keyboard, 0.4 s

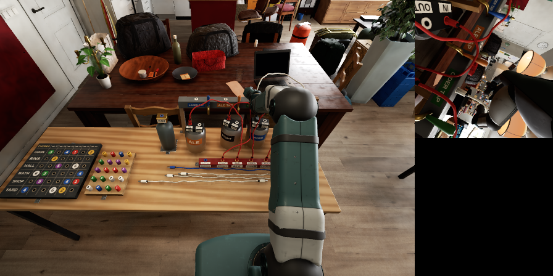R 264 585 821, 64 37 67, -72 -3 70, 15, tips 17 26 107, 17 68 108, 6 43 74. Base. Camera 949, 0 76 65, 100 0 0

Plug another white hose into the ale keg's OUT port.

> a16 r27 s90 k2 e1 j4 x1 index 1 -1 0
